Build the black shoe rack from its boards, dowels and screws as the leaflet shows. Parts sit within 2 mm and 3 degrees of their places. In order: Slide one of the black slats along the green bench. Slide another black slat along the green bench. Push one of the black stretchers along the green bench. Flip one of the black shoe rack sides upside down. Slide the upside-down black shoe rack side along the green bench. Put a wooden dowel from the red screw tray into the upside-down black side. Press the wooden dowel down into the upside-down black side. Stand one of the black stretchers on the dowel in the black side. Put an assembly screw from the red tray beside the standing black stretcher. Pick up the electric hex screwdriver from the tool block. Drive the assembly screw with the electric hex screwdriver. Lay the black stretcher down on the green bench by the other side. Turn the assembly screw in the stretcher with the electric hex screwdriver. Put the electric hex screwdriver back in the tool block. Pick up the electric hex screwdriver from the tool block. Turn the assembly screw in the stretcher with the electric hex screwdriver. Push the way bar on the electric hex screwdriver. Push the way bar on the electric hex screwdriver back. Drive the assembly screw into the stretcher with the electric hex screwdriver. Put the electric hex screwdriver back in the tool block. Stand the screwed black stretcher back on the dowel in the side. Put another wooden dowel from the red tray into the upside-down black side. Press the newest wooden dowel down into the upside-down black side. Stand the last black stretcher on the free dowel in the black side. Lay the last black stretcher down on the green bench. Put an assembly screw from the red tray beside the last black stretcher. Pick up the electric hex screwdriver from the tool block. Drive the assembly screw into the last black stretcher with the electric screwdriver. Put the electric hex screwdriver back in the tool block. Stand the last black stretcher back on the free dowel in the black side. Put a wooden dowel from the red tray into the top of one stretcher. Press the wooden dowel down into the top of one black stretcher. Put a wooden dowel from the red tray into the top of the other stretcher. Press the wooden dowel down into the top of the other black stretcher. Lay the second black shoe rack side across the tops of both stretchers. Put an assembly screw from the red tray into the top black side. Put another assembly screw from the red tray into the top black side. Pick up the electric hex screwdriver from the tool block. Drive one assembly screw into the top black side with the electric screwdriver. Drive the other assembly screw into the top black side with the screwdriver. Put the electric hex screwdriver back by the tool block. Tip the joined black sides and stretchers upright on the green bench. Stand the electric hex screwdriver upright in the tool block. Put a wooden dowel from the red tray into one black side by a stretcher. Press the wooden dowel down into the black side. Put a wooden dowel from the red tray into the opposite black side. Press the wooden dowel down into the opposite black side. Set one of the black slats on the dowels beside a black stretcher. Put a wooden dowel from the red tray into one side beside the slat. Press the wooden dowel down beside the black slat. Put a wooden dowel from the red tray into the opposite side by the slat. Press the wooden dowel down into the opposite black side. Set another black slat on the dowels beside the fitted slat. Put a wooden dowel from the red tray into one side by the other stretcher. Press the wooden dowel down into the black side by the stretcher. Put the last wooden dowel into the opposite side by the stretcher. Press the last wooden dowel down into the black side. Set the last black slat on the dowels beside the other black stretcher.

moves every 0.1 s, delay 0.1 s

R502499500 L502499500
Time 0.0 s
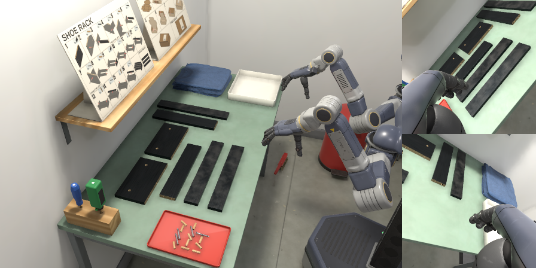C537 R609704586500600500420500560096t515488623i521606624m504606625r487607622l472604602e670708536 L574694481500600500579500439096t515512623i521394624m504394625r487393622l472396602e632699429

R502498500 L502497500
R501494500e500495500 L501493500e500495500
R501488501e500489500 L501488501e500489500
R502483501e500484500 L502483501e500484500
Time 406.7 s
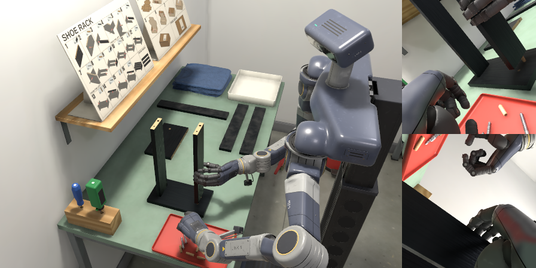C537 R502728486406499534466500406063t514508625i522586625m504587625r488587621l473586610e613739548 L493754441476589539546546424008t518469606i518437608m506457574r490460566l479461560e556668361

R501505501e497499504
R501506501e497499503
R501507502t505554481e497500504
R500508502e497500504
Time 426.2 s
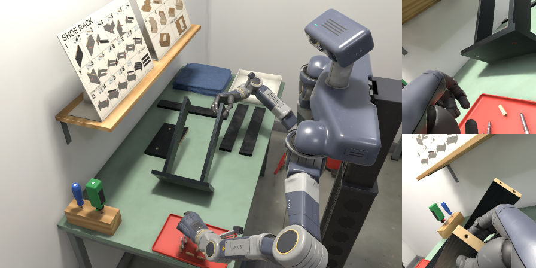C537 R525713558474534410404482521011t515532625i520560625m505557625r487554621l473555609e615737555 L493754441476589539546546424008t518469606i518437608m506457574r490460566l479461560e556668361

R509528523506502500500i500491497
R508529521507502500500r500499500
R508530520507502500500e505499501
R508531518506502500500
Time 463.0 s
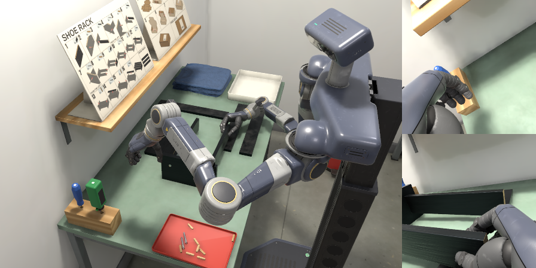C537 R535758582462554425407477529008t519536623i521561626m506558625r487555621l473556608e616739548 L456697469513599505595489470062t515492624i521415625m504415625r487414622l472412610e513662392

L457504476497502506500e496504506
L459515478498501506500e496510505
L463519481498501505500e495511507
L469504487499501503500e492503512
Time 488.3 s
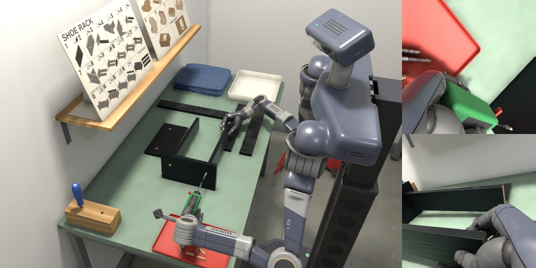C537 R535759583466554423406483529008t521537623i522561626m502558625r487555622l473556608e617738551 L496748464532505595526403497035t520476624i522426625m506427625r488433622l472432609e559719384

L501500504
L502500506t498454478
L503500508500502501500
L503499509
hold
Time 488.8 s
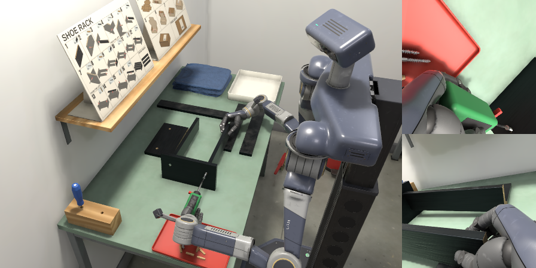C537 R535758583466555423406483530008t521537623i522561626m502558625r487555622l473556608e617738551 L495748464532506594526404497035t518476624i522426625m506427625r488433622l472432609e559720384

L504499509
hold
hold
L505500509
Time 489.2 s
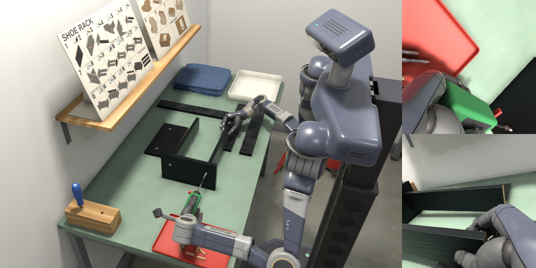C537 R535758583466555423406483530008t521537623i522561626m502558625r487555622l473556608e617738551 L495748465532506594526404497035t518476624i522426625m506427625r488433622l472432609e559720384

L505500510
hold
L505499510
L505499510
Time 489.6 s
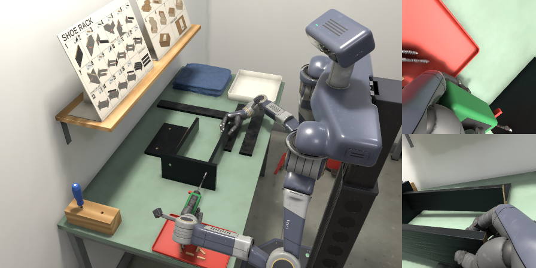C537 R535758583466555423406483530008t521537623i522561626m502558625r487555622l473556608e617738552 L495748465532505594526404497035t518476624i522426625m506427625r488433622l472432609e559720385

L505499511
Lt499454478m500518494
hold
L505500511
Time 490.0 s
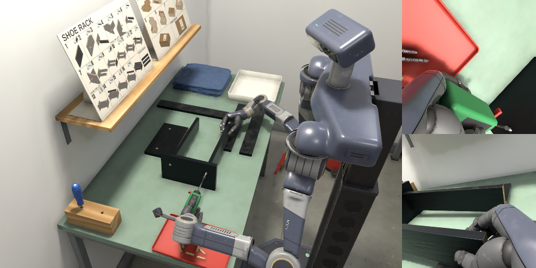C537 R535758583466555424406483530008t521537623i522561626m502558625r487555622l473556608e617738552 L495748465532506594526404497035t518476624i522426625m506427625r488433622l472432609e559720385

hold
L506499511
hold
L505500511
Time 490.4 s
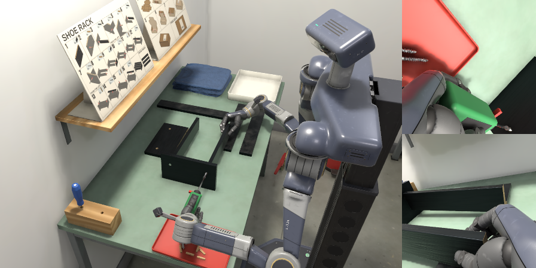C537 R535758583466555424406483530008t521537623i522561626m502558625r487556622l473556608e617738552 L496748466532506594526403497035t518476624i522426625m506427625r488433622l472432609e559720385

L505500511
L505499511t498454478
L505499511
L505500511
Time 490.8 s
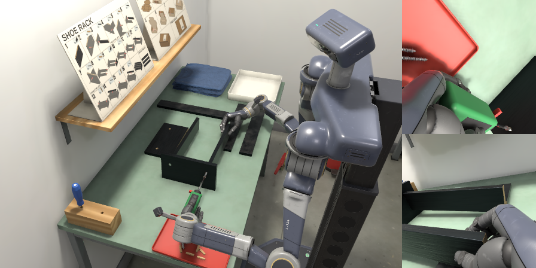C537 R536758583466555424406483529008t521536623i522561626m502558625r487556622l473556608e617738552 L496748466532505594526403497035t518476624i521426625m506427625r488433622l472432609e559720385

L505500511
L505499511
L505499511
hold
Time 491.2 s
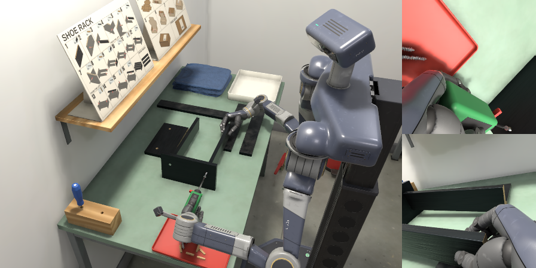C537 R536758583466555424406483529008t521536623i522561626m502558625r487556622l473556608e617738552 L496748466532505594526403497035t518476624i521426625m505427625r488433622l472432609e559720385

L504500509501502501500
L503499506e499499499
L502499504t496455478e500498498
L502499502
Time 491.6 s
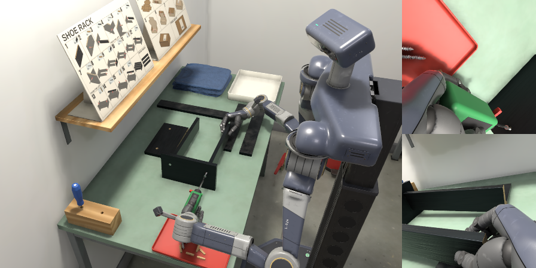C537 R536759583466555423406483529008t521536623i523561626m502558625r487556622l473556608e617738552 L496748467533505594525403496035t518476624i521426625m505427625r488433622l472432609e558720385

L501499501
hold
hold
hold
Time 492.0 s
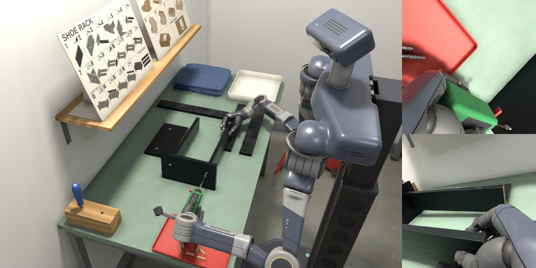C537 R536759583466555423406483529008t521536623i523561626m502558625r487556622l473556608e617738551 L496748467533505594525403496035t518476624i521426625m505427625r488433622l472432609e558719385

hold
hold
hold
hold
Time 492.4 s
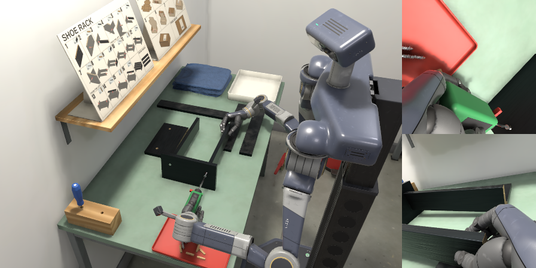C537 R536759583466555423406483529008t521536623i523561626m502558625r487556622l473556608e617738551 L496748467533505594525403496035t518476624i521426625m505427625r488433622l472432609e558719385

hold
hold
hold
hold
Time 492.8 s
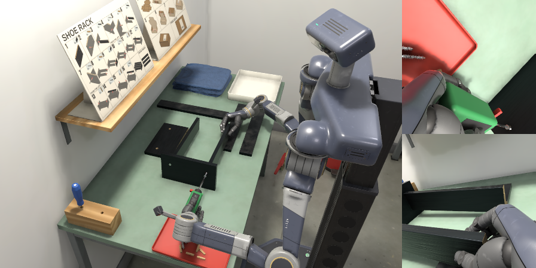C537 R536759583466555423406483529008t521536623i523561626m502558625r487556622l473556608e617738551 L496748467533505594525403496035t517476624i521426625m505426625r488433622l472432609e558719385

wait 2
L501499502
L501499504
L502500506
L502500507
L503499508
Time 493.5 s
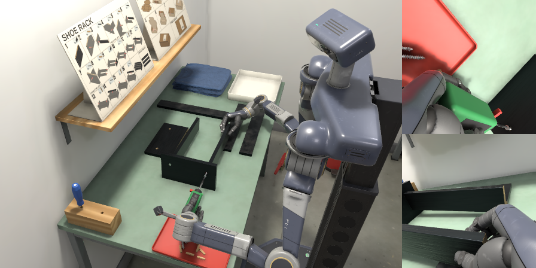C537 R536759583466555423406483529008t521536623i523561626m502558625r487556622l473556608e617738551 L496748467533505594525403496035t516476624i521426625m506426625r488433622l472432609e558719385

R498509495499500496500 L503499508
R498509495498500496500
R498509495498500496500
R498509495498500496500 L503499508
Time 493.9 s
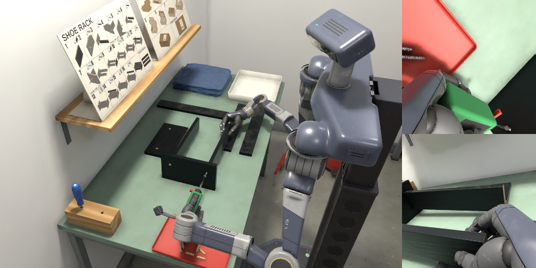C537 R535758583467555423406484529008t520536624i522560626m502558625r487556622l473556608e617738552 L496748467533505594525403496035t515476624i521426625m505426625r488433622l472432609e558720385

R498509495498500496500 L503499509
R498509496498500496500 L504499509
R498509496498500496500
R498509495498500496500 L504499509
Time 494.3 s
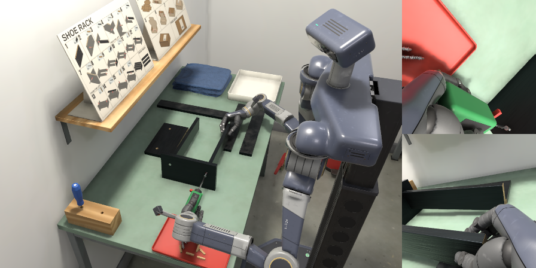C537 R535758583468555423405487530008t520536624i522560626m502558625r487556622l473556608e617738552 L496748467533505594525403496035t515476624i521426625m505426625r488433622l472432609e558720385

R498509495498500496500 L504499510
R498509496498500496500 L504499510501502502500
R498509496498500496500
hold
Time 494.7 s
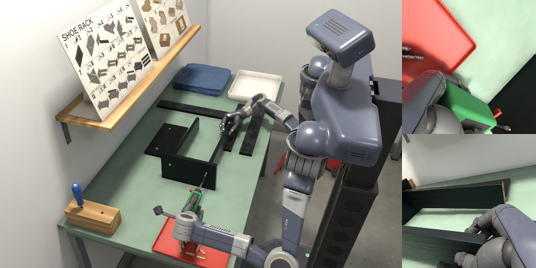C537 R535758583470555422405489530008t520535624i522559625m502558625r487556622l473556608e617738553 L496748467533505594525403496035t516476624i521426625m505426625r488433622l472432609e557720385

R498509495499500497500 L505499510
L504499508
L503499505
L502499503
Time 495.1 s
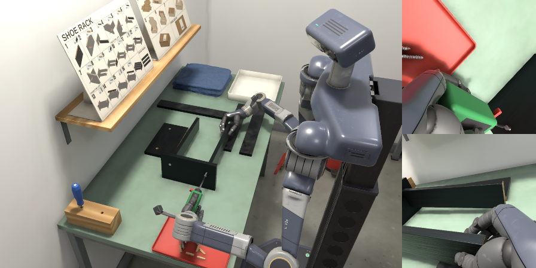C537 R535758583470555422405490529008t520535624i522559625m502558625r487556622l473556608e617737553 L496748468534505594525403496035t516476624i521426625m505427625r488433622l472432609e557720385

L501499501
hold
R499509496 L500499501
hold
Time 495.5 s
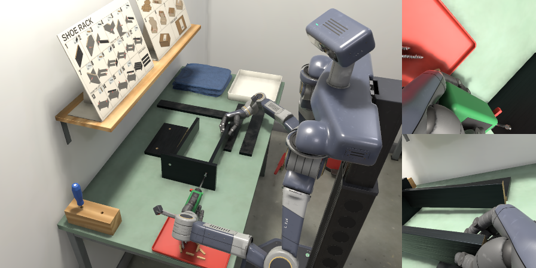C537 R535758583470555422405490529008t520535624i522559625m502558625r487556622l473556608e617738553 L496748468534505594525403496035t518477624i521426625m505427625r488433622l472432609e557720385

hold
L501499502
L502499504
L502500506
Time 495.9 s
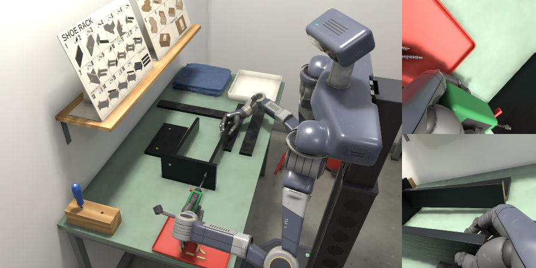C537 R535758583470555422405490529008t520535624i522559625m502558625r487556622l473556608e617738553 L496748468534505594525403496035t517476624i521426625m505427625r488433622l472432609e557720385

L503500507
L504500508
R498509495498500497500 L504499509
R498509495498500496500
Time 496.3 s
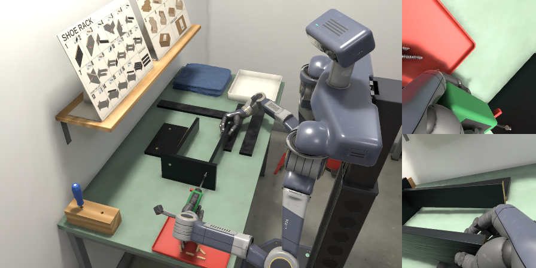C537 R535758583470555422405490529008t520535624i522559625m502558625r487556622l473556608e617737553 L496749468534505594526403496035t516477624i521426625m505427625r488433622l472432609e558720385

R498509495498500496500
R498509495498500496500 L504500509
R498509495498500496500 L504500510
R498509495498500496500
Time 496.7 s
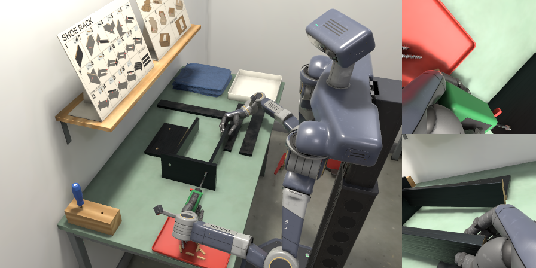C537 R535758583472555422405493529009t519534624i522559625m502557625r487556622l473556608e617737554 L496748468534505594525403496035t517477624i521426625m505427625r488433622l472432609e557720385

R498509495498500496500 L504499510
R498510496498500496500
R498510496498500496500 L505499511
R498509495498500495500
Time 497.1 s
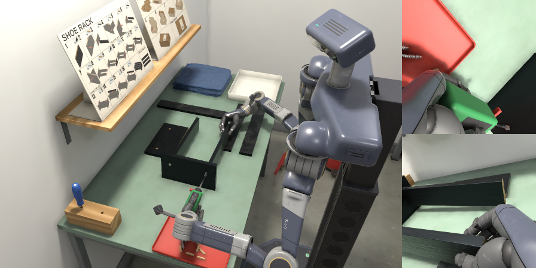C537 R535758583473555421404495529009t519534624i522558625m502557625r487556622l473556608e617737555 L496748468534505594525403496035t518477624i521426625m505428625r488433622l472432609e557720386

hold
R499510495498500496500
R499510495497500496500 L504499511
R498510495497500496500 Lt493454478m500516495
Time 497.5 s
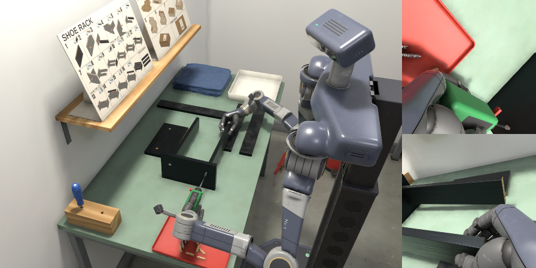C537 R535758584475556421404498529009t518533624i522557625m502557625r487557622l473557608e617737556 L497748469534505594525403496035t520477624i521426625m505428625r488433622l472432609e557720386

R498510495498500496500
R499510495498501496500t505550468i497475487r501492497 L505500511
R499510495498501496500
R498510495498500496500
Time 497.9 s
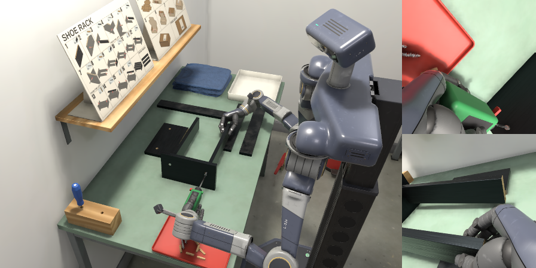C537 R535758584476555420404501529009t518533624i522557625m502557624r487557622l473557608e617736557 L497749469534505594524403496035t520477624i520426625m504428625r488433622l472432609e557720386

hold
hold
L503499507
L502499504
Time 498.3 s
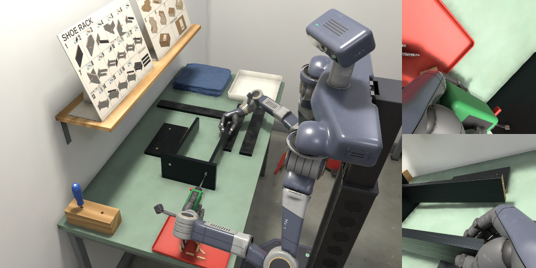C537 R535758584477555420404502529009t518532624i522556624m502557624r487557622l473557608e617736557 L497749469534505594524403496035t520477624i520426625m504429625r488433622l472432609e557720386

L501499502
L501499501t492453477
hold
hold
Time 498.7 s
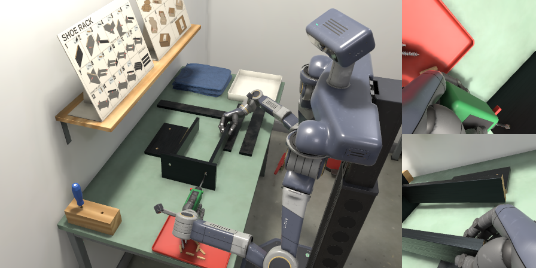C537 R535758584477555420404502528009t518532624i522556624m502557624r487557622l473557608e617736557 L497748469534505594524403496034t521477624i520426625m504429625r488433622l472432609e557720386

hold
hold
hold
hold
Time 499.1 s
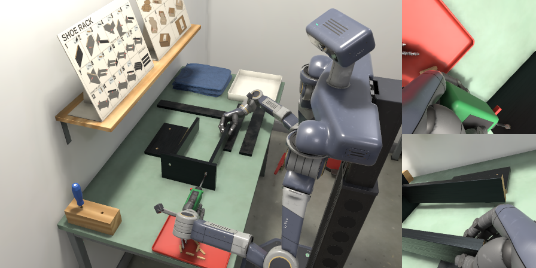C537 R535758584477555420404502528009t518532624i522556624m502557624r487557622l473557608e617736557 L497748470534505594524403496034t521477624i520426625m504429625r488433622l472432609e557720386

hold
hold
hold
hold
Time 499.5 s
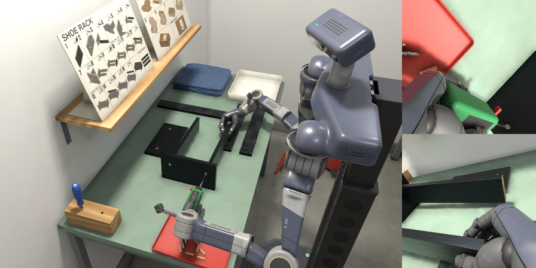C537 R535758584477555420404502528009t518532624i522556624m502557624r487557622l473557608e617736557 L497748470534505594525403496035t520477624i520426625m504428625r488433622l472432609e557720386

hold
Lt495454477i499532489
hold
hold
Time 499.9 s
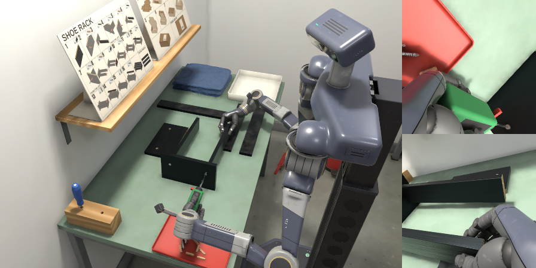C537 R535758584477555420404502528009t518533624i522557624m502557624r487557622l473557608e617736557 L497748470534505594525403496035t515476624i521426625m505426626r488433622l472432609e558720386

hold
hold
hold
L500499502
L501499505500502501500
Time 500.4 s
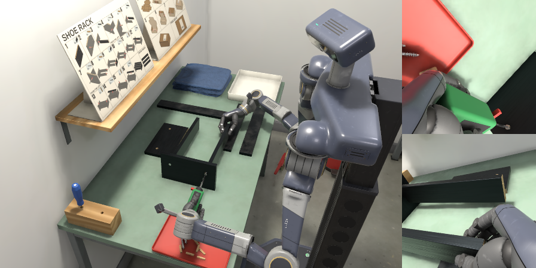C537 R535758583477555420404502528009t518533624i522557624m502557624r487557622l473557608e617736557 L497748470534505594526403496035t513476624i519426625m504426626r487433622l472432609e558720386

L502499507t498455478i501532488m501519493
L502499509e496499500
L503499510501502501500
L503499510
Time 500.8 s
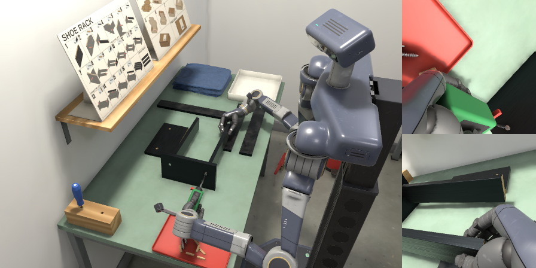C537 R535758583477555420404502529009t518533624i522557624m502557624r487557622l473557608e617736557 L497749470534506594525403497035t513476624i522426625m505426625r487433622l472432609e556720386

L503499510501502502500t499454478i499531489
hold
hold
Lt501455478i496529490
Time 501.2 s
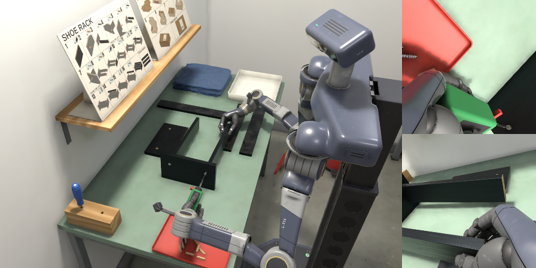C537 R534758584477555420404502529009t518533624i522557624m502557624r487557622l473557608e617736557 L496749470536506593525403497035t512476624i524427625m506425625r488433622l472432609e555719385

hold
L505498510t504455479
hold
Li498531490
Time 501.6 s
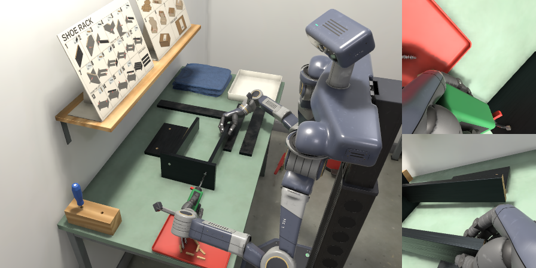C537 R534758584477555420404502529009t518533624i522557624m502557624r487557622l473557608e617736557 L496749470535506593526403497035t510476623i522426625m506425625r488433622l472432609e555719386

hold
L505499511
R499510495 Lt493453477i501533488m500514495
L505500511t500452475i501530490
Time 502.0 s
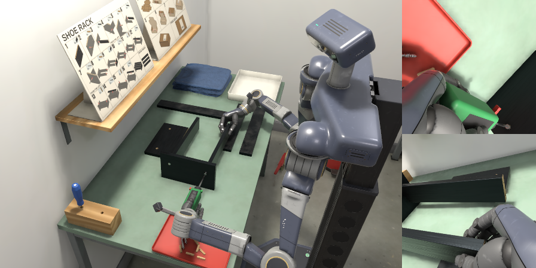C537 R535758584477556420404502529009t518532624i522556624m502557624r487557622l473557608e617736557 L496748470535505594524403496034t523477624i519426625m505430624r488433622l472432609e555719386

hold
hold
L504500511
L504500511
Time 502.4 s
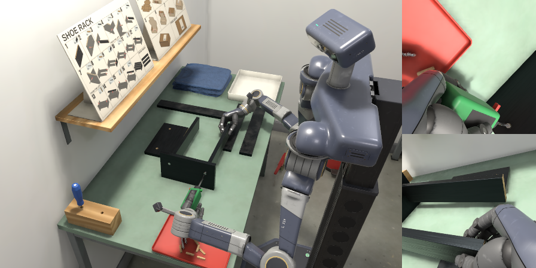C537 R535758584477556420404502529009t518532624i522556624m502557624r487557622l473557608e617736557 L497748471535505593523403496032t529476623i518426625m504432624r488433622l472432609e555719386

hold
Lt492453476i502530490m501511496
L504499510
L504499510
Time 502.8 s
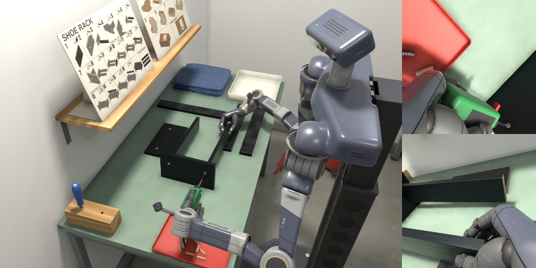C537 R535758584477556420404502529009t518532624i522556624m502557624r487557622l473557608e617736557 L497748471535504593523403496032t529476623i518426625m504432624r488433622l472432609e555720386

hold
L504500510
hold
Lt491453476
